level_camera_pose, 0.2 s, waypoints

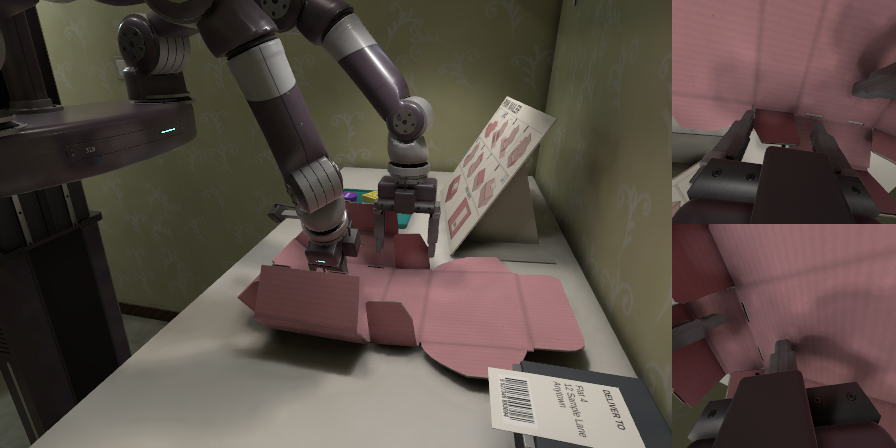R -3 349 643, 14 87 48, -26 49 -83, 0. L 117 315 675, 0 100 0, -96 0 28, 81. Base. Camera 365, -1 37 93, 100 3 0
R499587411514587548474549417000 L529579419500600500404500528081 B500500500

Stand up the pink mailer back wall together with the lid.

R499589410514588546474548416000 L521572421500600500404500529080
